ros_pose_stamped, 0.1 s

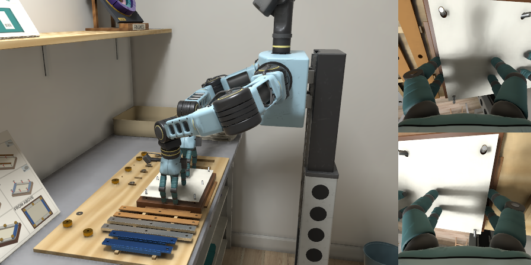R 367 106 877, 0 17 -99, 0 -99 -17, 84, tips 19 -54 131, 19 47 132, -19 47 132, -19 -54 131. L 361 287 878, 0 -17 -99, -1 -99 17, 85, tips 19 54 131, 19 -47 132, -19 -48 132, -19 55 131. Base. Camera 41 1343 1403, 21 -93 -29, -98 -22 0
right_pose: {position: {x: 0.3670, y: 0.1058, z: 0.8773}, orientation: {x: -0.996, y: -0.001, z: 0.001, w: 0.084}}
right_gripper: {position: 0.0845}
right_thumb: {thumb_x: 0.0186, thumb_y: -0.0542, thumb_z: 0.1313}
right_index: {index_x: 0.0186, index_y: 0.0465, index_z: 0.1323}
right_middle: {middle_x: -0.0186, middle_y: 0.0466, middle_z: 0.1322}
right_ring: {ring_x: -0.0186, ring_y: -0.0540, ring_z: 0.1311}
left_pose: {position: {x: 0.3610, y: 0.2870, z: 0.8775}, orientation: {x: 0.996, y: -0.003, z: 0.000, w: 0.086}}
left_gripper: {position: 0.0853}
left_thumb: {thumb_x: 0.0186, thumb_y: 0.0542, thumb_z: 0.1312}
left_index: {index_x: 0.0186, index_y: -0.0473, index_z: 0.1320}
left_middle: {middle_x: -0.0186, middle_y: -0.0475, middle_z: 0.1322}
left_ring: {ring_x: -0.0186, ring_y: 0.0547, ring_z: 0.1310}
base: {forward: 0.0000, left: 0.0000, turn_left: 0.000}

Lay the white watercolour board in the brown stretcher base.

right_pose: {position: {x: 0.3663, y: 0.1013, z: 0.8888}, orientation: {x: -0.996, y: -0.001, z: 0.002, w: 0.086}}
right_gripper: {position: 0.0820}
right_thumb: {thumb_x: 0.0186, thumb_y: -0.0547, thumb_z: 0.1314}
right_index: {index_x: 0.0186, index_y: 0.0441, index_z: 0.1328}
right_middle: {middle_x: -0.0186, middle_y: 0.0426, middle_z: 0.1327}
right_ring: {ring_x: -0.0186, ring_y: -0.0544, ring_z: 0.1310}
left_pose: {position: {x: 0.3615, y: 0.2924, z: 0.8883}, orientation: {x: 0.996, y: -0.003, z: 0.001, w: 0.088}}
left_gripper: {position: 0.0800}
left_thumb: {thumb_x: 0.0186, thumb_y: 0.0544, thumb_z: 0.1312}
left_index: {index_x: 0.0186, index_y: -0.0423, index_z: 0.1330}
left_middle: {middle_x: -0.0186, middle_y: -0.0451, middle_z: 0.1321}
left_ring: {ring_x: -0.0186, ring_y: 0.0547, ring_z: 0.1315}
base: {forward: -0.0001, left: 0.0001, turn_left: 0.000}
